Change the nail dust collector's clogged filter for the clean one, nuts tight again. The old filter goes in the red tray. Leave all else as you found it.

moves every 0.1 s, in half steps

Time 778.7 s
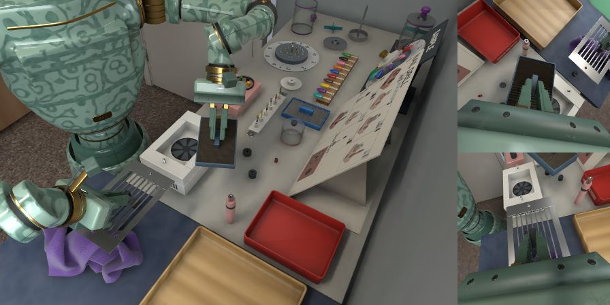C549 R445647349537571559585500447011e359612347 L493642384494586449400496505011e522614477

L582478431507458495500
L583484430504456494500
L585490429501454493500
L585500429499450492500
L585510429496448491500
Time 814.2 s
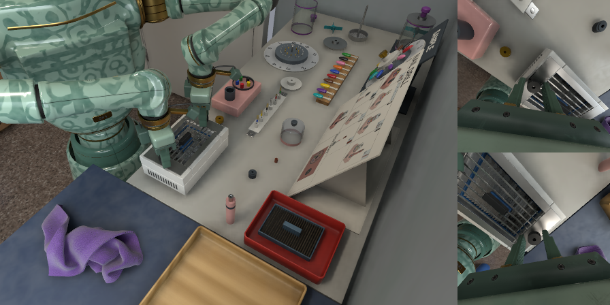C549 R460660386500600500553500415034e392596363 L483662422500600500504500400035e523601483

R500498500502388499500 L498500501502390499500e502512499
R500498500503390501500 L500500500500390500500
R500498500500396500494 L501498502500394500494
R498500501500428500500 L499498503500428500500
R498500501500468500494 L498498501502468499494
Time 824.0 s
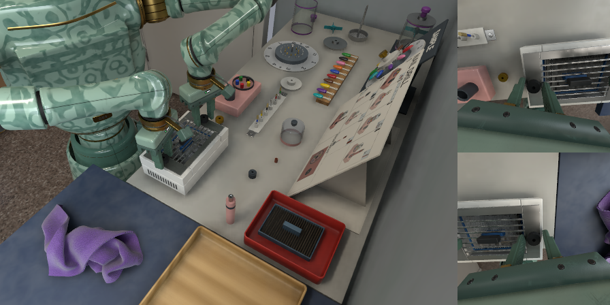C549 R460661386500600500474500403035e391599363 L483662422500600500429501430035e522598482

R499498503502388499500 L498498501500388500500
R498500501500390500500 L498500501500388500500
R500500500500390500500 L500500500500390500500
R500498500500388500500 L501500502502388499500
R498498501500388500500 L499500503503388501500
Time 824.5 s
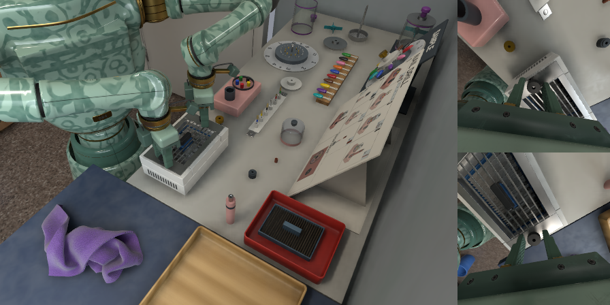C549 R460660386500600500561500421035e392595364 L483662422500600500514500401035e523602482

R498500501502388499500 L498500501500390500500e500510500
R500498500502396499494 L500498500500396500494
R500498500500432500500 L500498500500432500500
R498498501500468500500 L498500501500468500494
R498500501500490500494 L498500501500490500500
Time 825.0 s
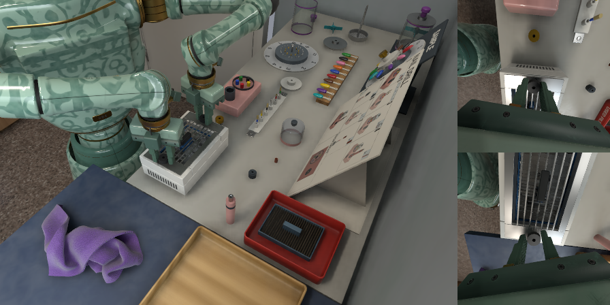C549 R460660386500600500598500482029e392593364 L483662422500600500576500435024e523604483

L500500500500498500494
R500500500500500500494
L500500500500500500494
R500500500500502500494
hold
hold
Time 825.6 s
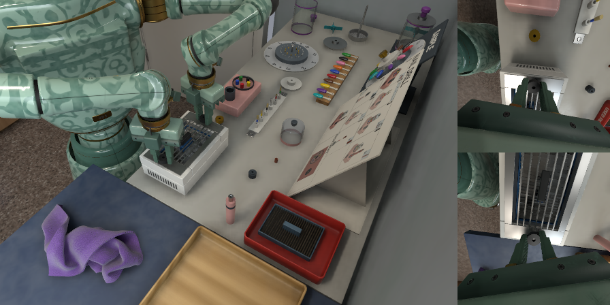C549 R460660386500600500599500483024e392593364 L483662422500600500577500436024e523604483

R500500500500546500500 L500500500500548500500
R500500500500592500500e500516496 L498500501500594500500
R498500501500612500500 L498500501500612500500
R498500501500614500500 L498500501498612501500
R498500501500614500500 L498500501498614501500e498480501
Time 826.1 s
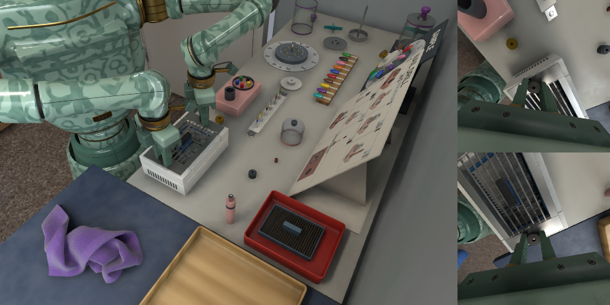C549 R460660386500600500569500427024e391596363 L483662422500600500523500403024e523602482

R499500503500612500500 L498500501498614501500
R499500503500614500500 L498500501498614501500
R499500503500614500500 L498500501497614499500
R499500503500612500500 L498500501498612501500
R499500503500614500500 L498500501498614501500e498484501
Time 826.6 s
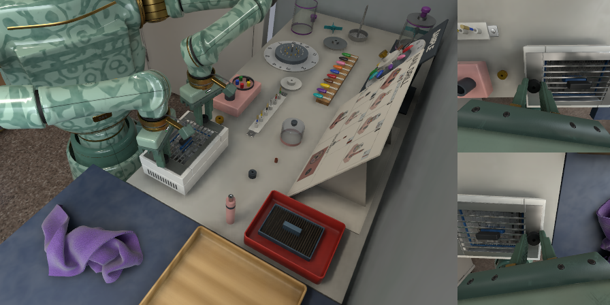C549 R460661385501600500462500407024e391599362 L483662422500600501421501439024e522597482

R499500503500616500500 L498500501498616501500
R499500503500616500500 L498500501498616501500
R499500503500614500500e502526499 L498500501498614501500
R499500503500612500500 L498500501498612501500
R500500504500614500500 L498500501498614501500e495480498
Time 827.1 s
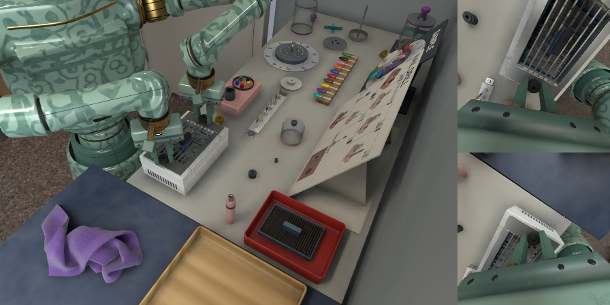C549 R460661385501600500403501476024e391605362 L483662422501600500404500528024e521594482

R500500504500614500500 L498500501498614501500
R500500504500614500500 L498500501498614501500
R500500504500614500500 L498500501498614501500
R502500504500612500500 L498500501500614500500
R502500504500604500511 L497500499500604500512
